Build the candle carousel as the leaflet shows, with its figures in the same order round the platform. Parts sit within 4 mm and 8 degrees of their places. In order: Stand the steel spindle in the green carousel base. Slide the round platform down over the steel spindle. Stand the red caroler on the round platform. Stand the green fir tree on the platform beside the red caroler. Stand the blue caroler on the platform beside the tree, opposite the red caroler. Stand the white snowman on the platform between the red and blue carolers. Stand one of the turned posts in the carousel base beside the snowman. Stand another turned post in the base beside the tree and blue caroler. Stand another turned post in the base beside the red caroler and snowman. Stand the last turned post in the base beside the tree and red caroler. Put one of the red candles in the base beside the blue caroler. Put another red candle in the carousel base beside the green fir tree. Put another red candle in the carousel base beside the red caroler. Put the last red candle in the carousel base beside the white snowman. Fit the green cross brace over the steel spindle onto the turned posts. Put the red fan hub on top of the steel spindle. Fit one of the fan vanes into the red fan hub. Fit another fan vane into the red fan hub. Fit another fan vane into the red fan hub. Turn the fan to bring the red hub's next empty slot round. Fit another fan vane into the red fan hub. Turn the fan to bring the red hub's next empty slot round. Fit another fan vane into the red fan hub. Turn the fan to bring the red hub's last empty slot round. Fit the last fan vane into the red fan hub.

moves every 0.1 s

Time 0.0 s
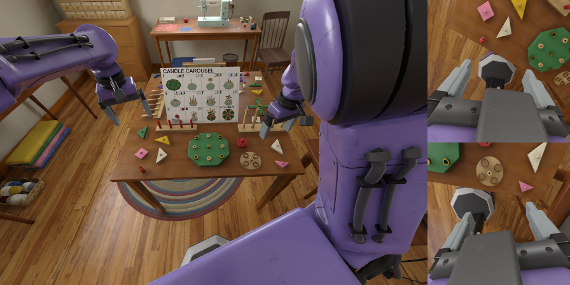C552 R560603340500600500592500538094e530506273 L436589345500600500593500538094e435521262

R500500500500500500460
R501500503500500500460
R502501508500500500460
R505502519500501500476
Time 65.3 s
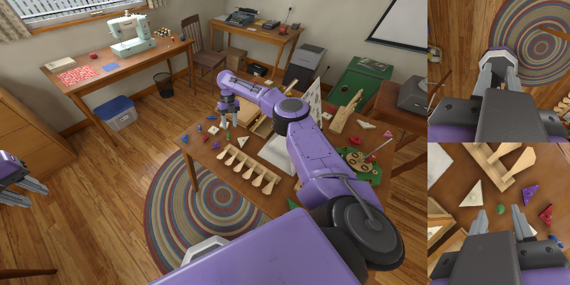C552 R525639383512593465406499466044e558575332 L393594281500600500561500579027e372559204

R501514505502474501500
R501514504502474501500
R501512504501477501500
R501511504501480500500
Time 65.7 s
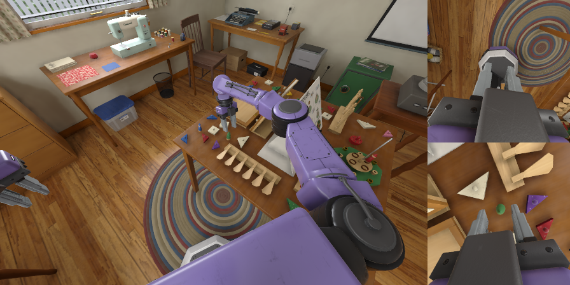C552 R525643383520594471419499442044e558576332 L393594281500600500561500579027e372559204

R500509504501485500500
R499507504501489500500
R499505503
hold
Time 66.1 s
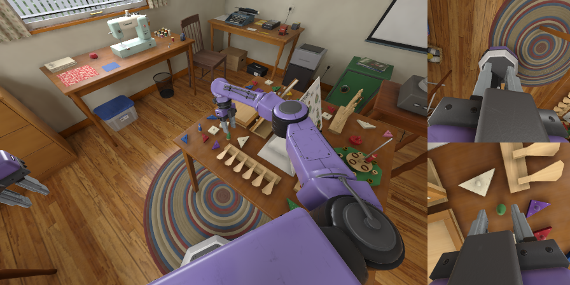C552 R526645384524594476428500431044e558577332 L393594281500600500561500579027e372559204

hold
hold
R499506502e510502500
R499512501
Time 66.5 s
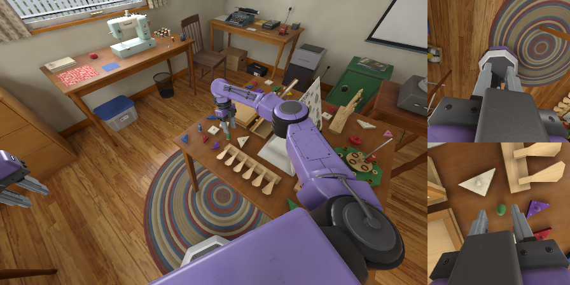C552 R525645384524594476428500430044e558577332 L393594281500600500561500579027e372559204

R499522501
R499531501
R499536502
R499537502
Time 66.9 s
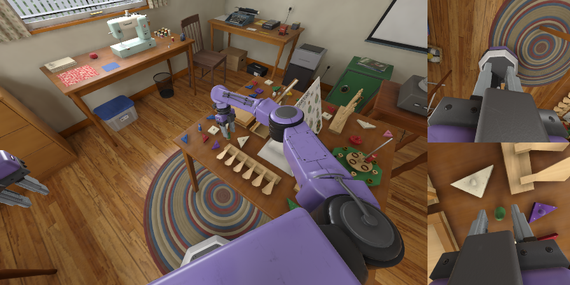C552 R525654383524594475428500430044e557581331 L393594281500600500561500579027e372559204

R499530503
R499523503
R500514503500500500500
hold
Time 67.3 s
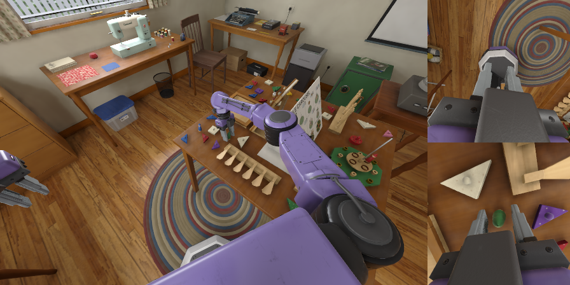C552 R526660383524594475428500430044e554585331 L393594281500600500561500579027e372559204

hold
hold
R498502503500500500470
hold
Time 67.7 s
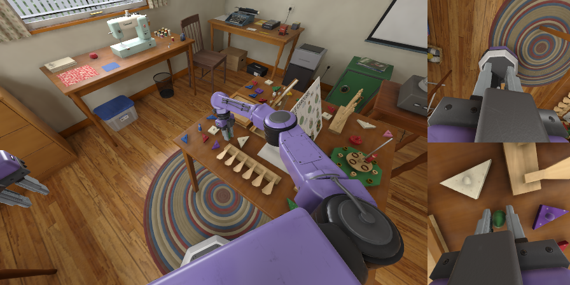C552 R526661383524594476428500430022e554585331 L393594281500600500561500579027e372559204

R499502503
hold
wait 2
R499497503500501500500
R499489503500503500500
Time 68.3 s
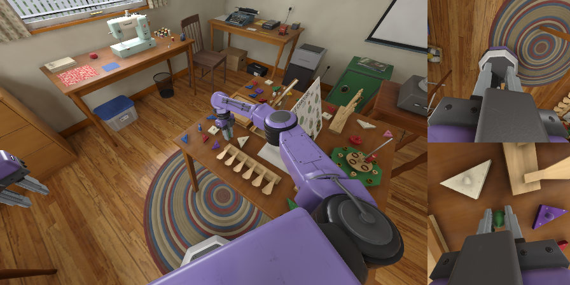C552 R525660383523594476428500430022e554585331 L393594281500600500561500579027e372559204

R498477503500508500500
R498466502500514500500
R498456501499520500500e523475502
R498450501499524500500e523474502
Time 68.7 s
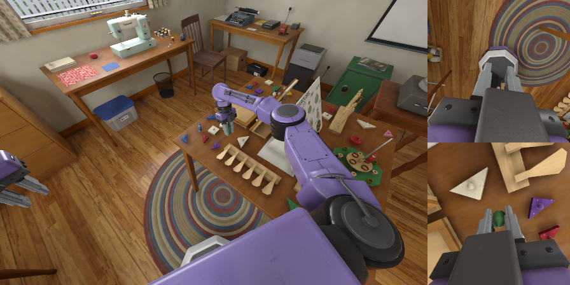C552 R525651383520594473420500440022e558580331 L393594281500600500561500579027e372559204

R498446502499526499500
R498445502499527499500
R498446502499527499500
R498448501499527499500
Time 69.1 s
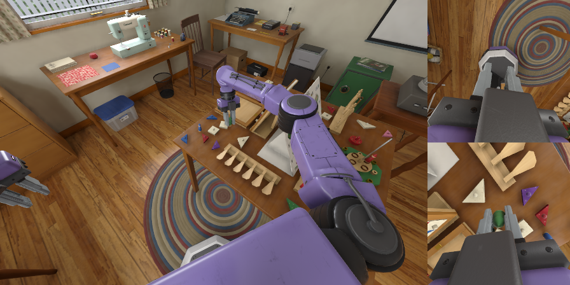C552 R525632383511594468405501468022e561572332 L393594281500600500561500579027e372559204

R501451500499526500500
R505453499499526500500
R510456497500526500500
R514459496499527499500
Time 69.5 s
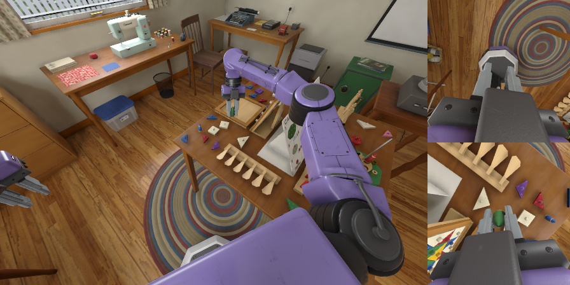C552 R526617382502594466400501496022e567563331 L393594281500600500561500579027e372559204

R519461493499527499500
R524464491499527499500e547481485
R530466489499526500500e552482481
R536468488499526500500e555485477
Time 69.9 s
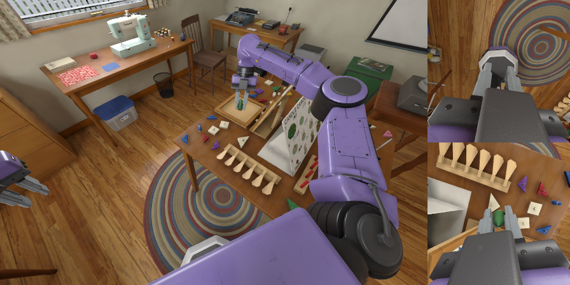C552 R533606379494594467402501522022e578557327 L393594281500600500561500579027e372559204

R541471486499526500500
R543474485499527500500
R544478485499527500500
R544481485499526499500
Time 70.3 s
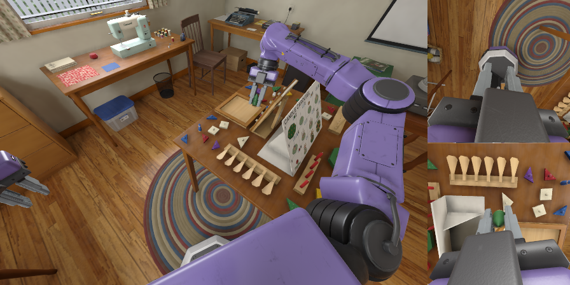C552 R547596373483594470415501552022e594554320 L393594281500600500561500579027e372559204

R545485485499526499500
R545488485499526499500
R546490485499526500500
R547493484499526500500
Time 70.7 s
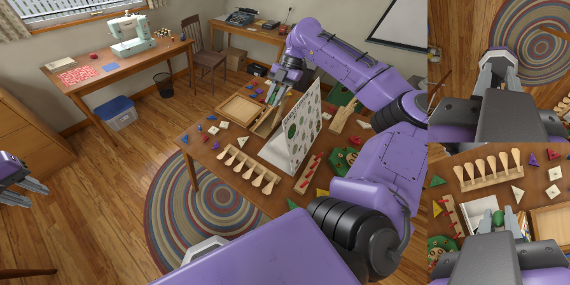C552 R562591368476594476433502574022e607555310 L393594281500600500561500579027e372559204

R548495484499526500500
R547498485499525499500
R535500490499519499500
R520502495
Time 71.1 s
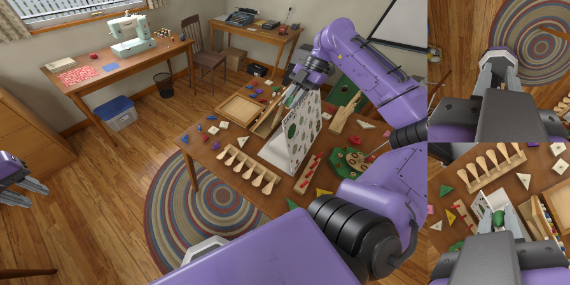C552 R574590363471594482452502588022e617562300 L393594281500600500561500579027e372559204

hold
hold
hold
hold
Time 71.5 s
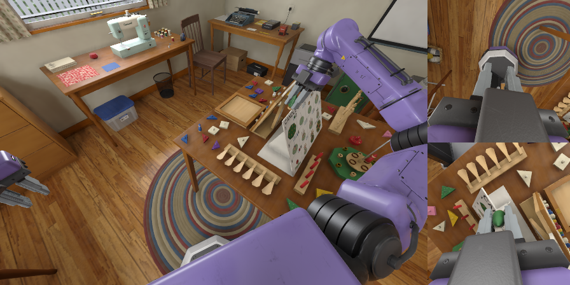C552 R576590362471594482455503589022e618563298 L393594281500600500561500579027e372559204

hold
hold
R515502496500508500500
R532503491500516500500
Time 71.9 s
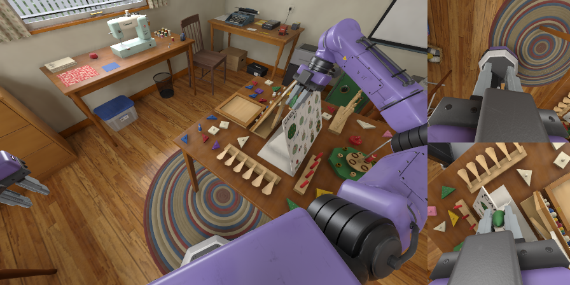C552 R578590362470594484459503591022e619563298 L393594281500600500561500579027e373559204

R546505486499523500500
R553508483499525500500
R554511483499526500500
R553513483499526499500
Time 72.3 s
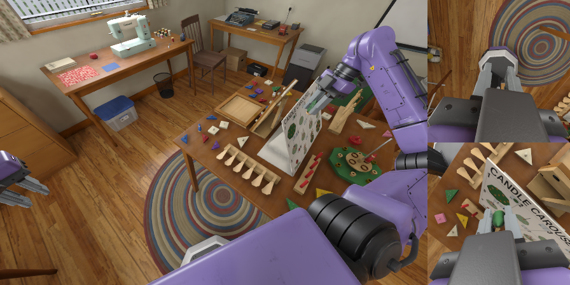C552 R592591357467594491481503598022e624575289 L393594281500600500561500579027e372559204

R552515484498527499500e511529464
R552516484498527499500e510522461
R552517484499527499500e510515459
R552519484499527499500e509511458
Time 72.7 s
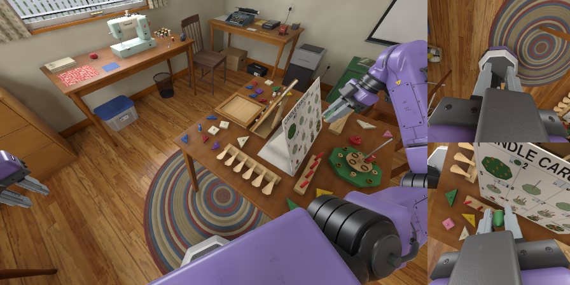C552 R610596351465594501513504599022e627582279 L393594281500600500561500579027e372559204

R550520484499527499500e507511460
R549522485499526499500e505510461
R548524485499526499500e503511464
R548525485500526500500
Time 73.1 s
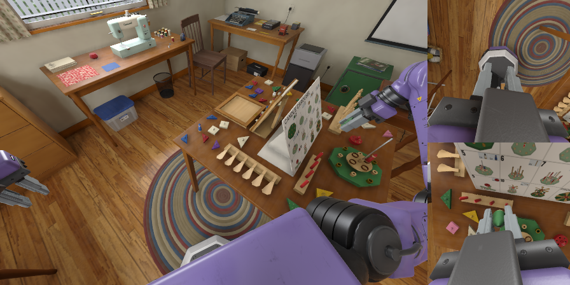C552 R626602345467594510541505591022e628585268 L393594281500600500561500579027e372559204

R547527486500527500500
R545529486500527500500
R544531486499527500500
R544533486499526500500
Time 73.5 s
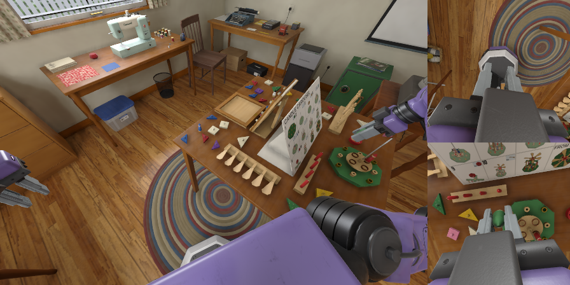C552 R640611340471594519565505576022e628591260 L393594281500600500561500579027e372559204

R546537486499525500500e491526482
R548542484499525499500
R550546483500525499500
R551548483500525499500
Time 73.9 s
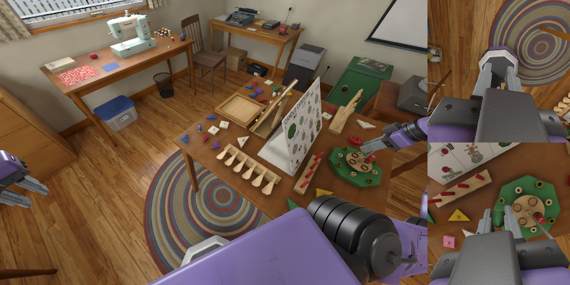C552 R655623335477594525583506555022e625598257 L393594281500600500561500579027e372559204

R548546484500526500500e489524493
R542542487499526500500e489521494
R533536490499526500500e490519494
R524530494499526499500
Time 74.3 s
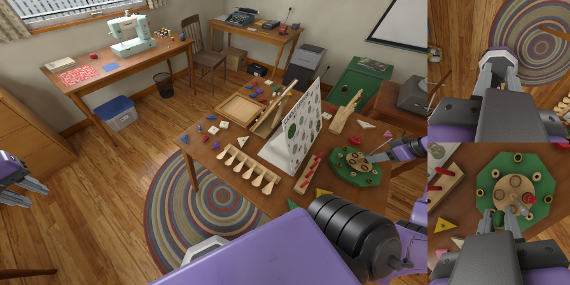C552 R668636331484594530595507530022e622604256 L393594281500600500561500579027e372559204

R516527498500524499500
R511524501500521499500
R508521505500514500500
R508516507500508500500
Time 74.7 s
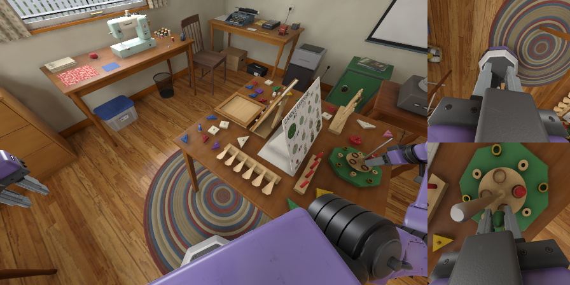C552 R672643331491594532599506509022e620608254 L393594281500600500561500579027e372559204

hold
R503505504
R501503502
hold
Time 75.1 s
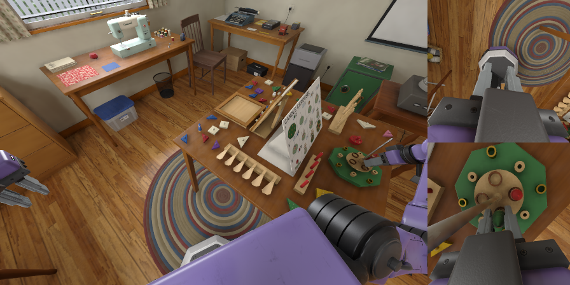C552 R673644332492594533600506507022e620608255 L393594281500600500561500579027e372559204

hold
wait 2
R500503501500500499500
R499505500501500497500
R499507500501500496500e494509494
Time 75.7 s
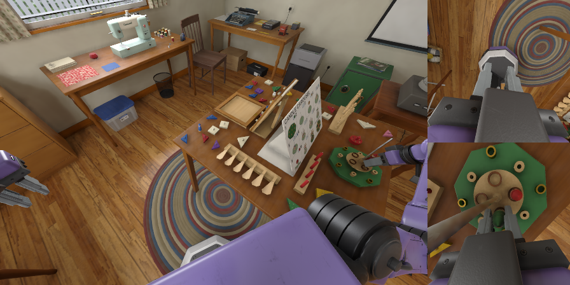C552 R673645332493594533600505507022e620608255 L393594281500600500561500579027e372559204

R499508499501500496500
R499508500500500497500
R500509500
R500509501
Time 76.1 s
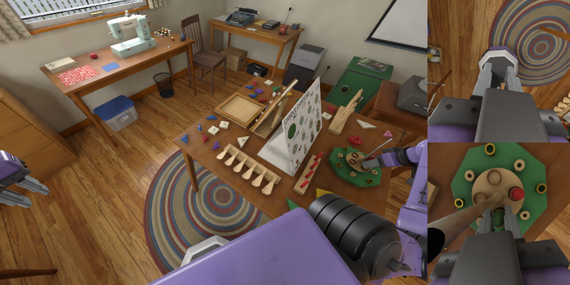C552 R673647331496594534600502507022e618611254 L393594281500600500561500579027e372559204

R500508501
R500506501
hold
hold
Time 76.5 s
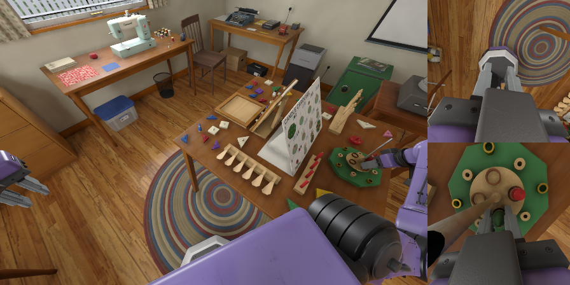C552 R673649331496594533600501507022e618611254 L393594281500600500561500579027e372559204

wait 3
R499501500
hold
hold
R500501500
hold
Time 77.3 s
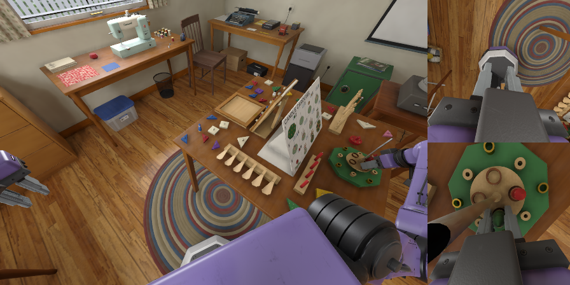C552 R673649331496594533600501507022e618611254 L393594281500600500561500579027e372559204

hold
R500501501500500500510
hold
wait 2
R499499501
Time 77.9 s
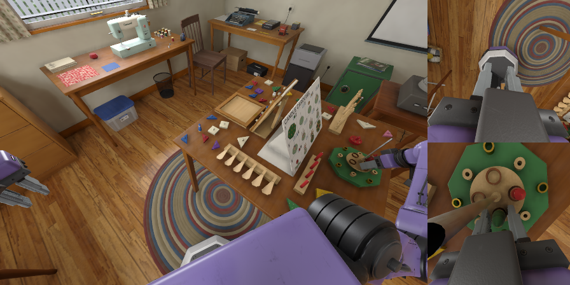C552 R673649331496594533600501507032e618611254 L393594281500600500561500579027e372559204

R499494500
R500491494
R501490483e498502486
R502491474e495504481
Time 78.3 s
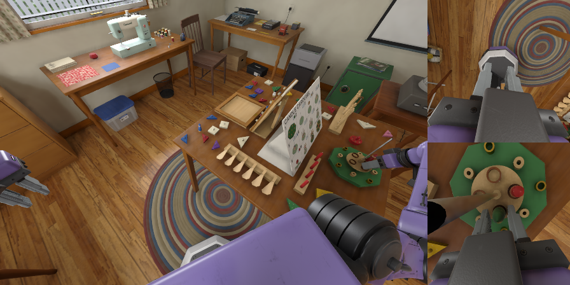C552 R673647330496594533600501507032e618611252 L393594281500600500561500579027e372559204

R502491470
R498487476500498500500
R490482488501496500500
R478473502502495500500e500496487
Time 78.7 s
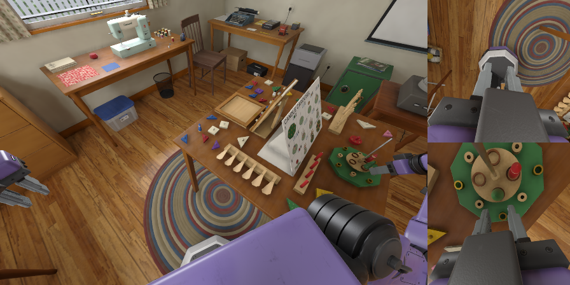C552 R673642321496594534600501509032e617611247 L393594281500600500561500579027e372559204

R465465513502494500500e501494489
R455459520502495501500e504490489
R449456522502495501500e506486490
R446455524501495501500e508483492
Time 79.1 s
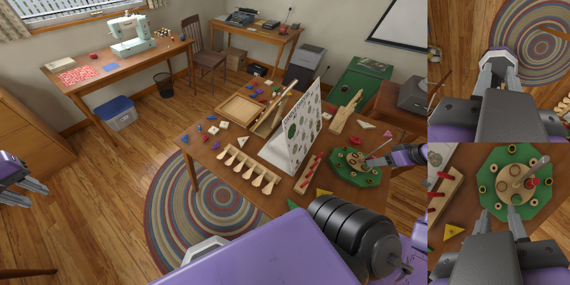C552 R663632325495593536599500514032e618609244 L393594281500600500561500579027e372559204

R444454524502495501500e510481496
R443455525502494501500e511479499
R442456525502494501500e511479503
R441457526502493501500e512477507
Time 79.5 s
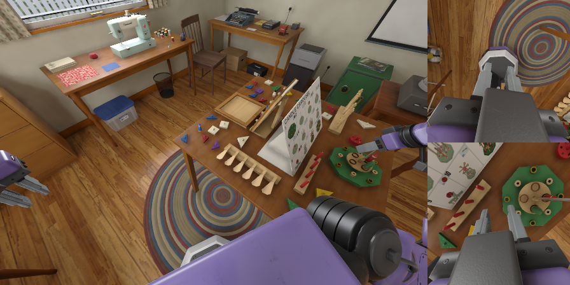C552 R644615333492592538598500520032e622602244 L393594281500600500561500579027e372559204

R440460526502493501500e511479511
R438463527502493502500
R436466528502493502500
R435470528502493502500
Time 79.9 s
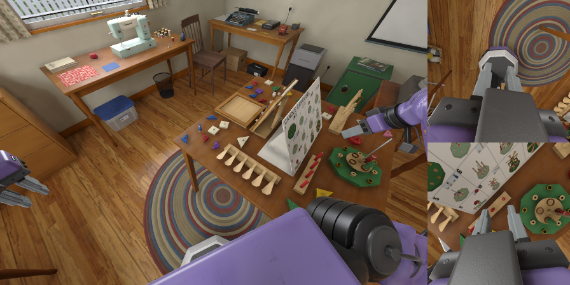C552 R625603341489591539596500526032e626595249 L393594281500600500561500579027e372559204

R434474529503493501500
R433478529503494501500
R431482529503494501500e504485532
R442487524502495501500
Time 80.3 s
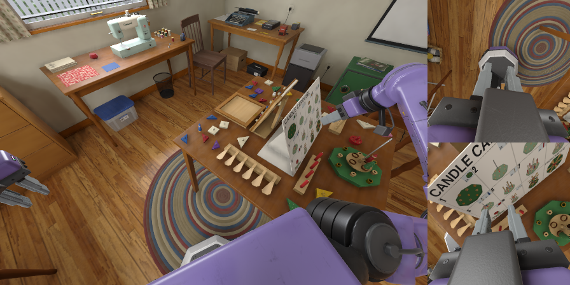C552 R605595350486590541594500533032e628588259 L393594281500600500561500579027e372559204

R461493516
R481497509501498501500
hold
hold
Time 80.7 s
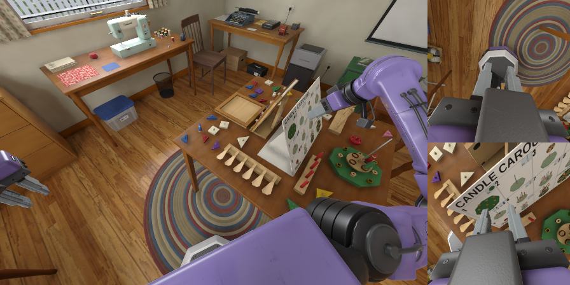C552 R595593354484590541593501536032e629585265 L393594281500600500561500579027e372559204

hold
hold
hold
hold
